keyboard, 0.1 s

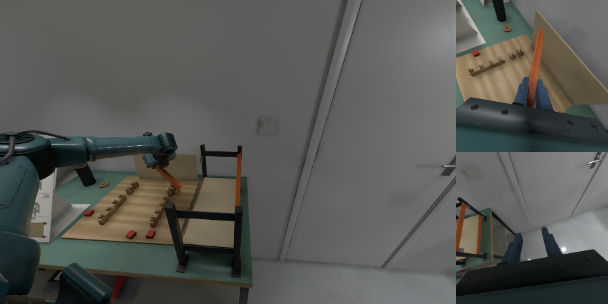R 448 124 127, 16 65 74, 98 -2 -19, 40. L -320 357 576, -53 71 47, 70 4 71, 15. Base. Head 23 27. Camera 573, 0 45 89, 100 0 0

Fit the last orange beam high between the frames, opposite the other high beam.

L> d13 r8 s1 e4 x15
